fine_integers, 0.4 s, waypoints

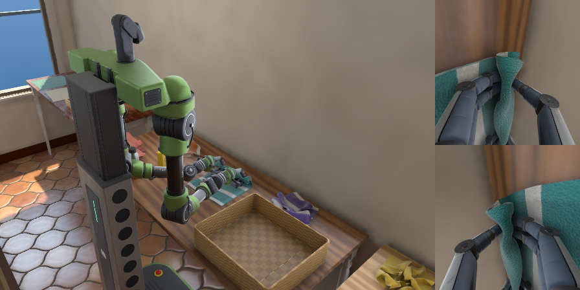R 582 -77 838, 87 0 -50, -50 0 -87, 12, tips 0 -15 146, 12 15 147, -12 14 147. L 581 84 838, 86 0 -50, 50 0 86, 11, tips 0 14 146, 12 -14 147, -12 -14 147. Base. Camera -564 -1196 1920, 57 66 -48, 76 -65 1
58234,-7746,83847,-15778,15815,-9131,1242,0,-1507,14578,1152,1499,14724,-1152,1390,14686,58081,8363,83752,15820,15877,9098,1089,0,1377,14585,1151,-1427,14691,-1152,-1416,14652,0,0,0

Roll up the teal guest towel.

57300,-7805,83784,-16760,16851,-8078,2078,0,-2027,14571,1152,1914,14718,-1152,1899,14677,57238,8480,83732,16801,16836,8162,2043,0,2002,14589,1152,-1841,14693,-1151,-1929,14661,2,13,-1
